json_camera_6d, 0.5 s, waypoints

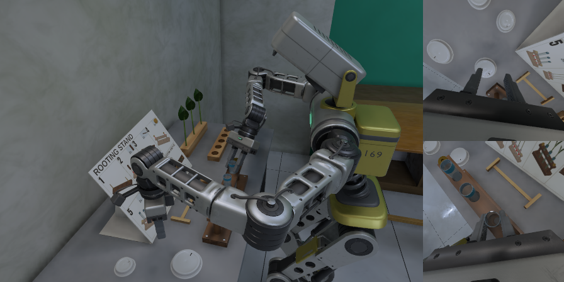R 75 94 998, -39 92 9, -68 -35 65, 27. L -136 226 736, 4 85 52, -21 -50 84, 48. Base. Camera 722, -4 -85 -52
{"right": {"position": [0.075, 0.094, 0.998], "rotation": [-0.626, -0.186, -0.757, -0.677, -0.352, 0.646], "gripper": 0.027}, "left": {"position": [-0.136, 0.226, 0.736], "rotation": [-0.976, 0.147, -0.162, -0.214, -0.501, 0.839], "gripper": 0.048}, "base": [0.000, 0.000, 0.000]}

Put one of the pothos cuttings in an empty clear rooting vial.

{"right": {"position": [0.077, 0.091, 0.999], "rotation": [-0.627, -0.186, -0.757, -0.677, -0.352, 0.647], "gripper": 0.048}, "left": {"position": [-0.136, 0.226, 0.736], "rotation": [-0.976, 0.146, -0.160, -0.212, -0.501, 0.839], "gripper": 0.048}, "base": [0.000, 0.000, 0.000]}
